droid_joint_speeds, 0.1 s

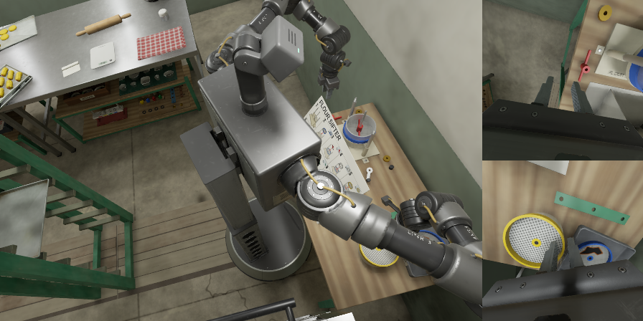R joints 91 65 -124 130 -63 -20 45, 338 -397 103, 0 0 -100, 97 26 0, 20. L joints 98 28 -124 104 -59 0 -31, 511 228 133, 0 0 -100, -26 -97 0, 36. Torso joints 880. Base. Camera -109 -432 1154, 10 48 -87, 87 -46 -15

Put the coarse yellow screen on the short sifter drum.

[-0.25, -0.06, 0.00, -0.19, 0.21, -0.12, -0.17, 0.82, 0.01, 0.01, 0.00, 0.02, 0.00, -0.01, 0.01, 0.68, -0.001, 0.000, 0.000, 0.00]
